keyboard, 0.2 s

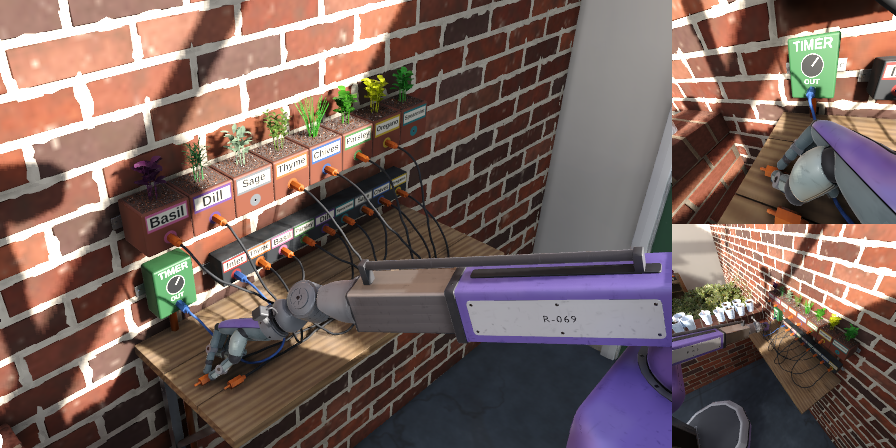R -224 859 878, -47 72 -50, -70 4 71, 0, tips 17 40 122, 16 58 121, 7 33 76, -9 30 70, -17 31 62. Base. Camera 878, 0 53 85, 100 0 0

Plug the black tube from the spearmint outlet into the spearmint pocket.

> a3 r7 w3 thumb -1 1 1 index 0 -1 1 ring 0 0 -1
